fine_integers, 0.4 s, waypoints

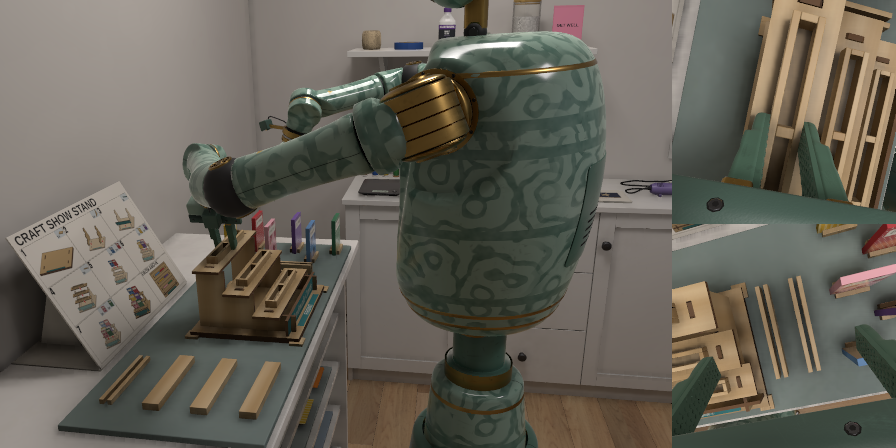R 554 -209 240, 33 10 -94, 27 -96 0, 110. L 559 14 174, 10 -36 -93, -96 -28 0, 24. Base. Camera -238 1067 636, 43 -85 -31, -90 -44 -2
55400,-20906,24012,-30149,-4179,-5376,10960,55854,1420,17372,23001,-17263,4489,2406,0,0,0

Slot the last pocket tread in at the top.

55382,-20906,24014,-30148,-4180,-5378,10960,55833,1345,17063,23018,-17273,4483,4606,5,16,0
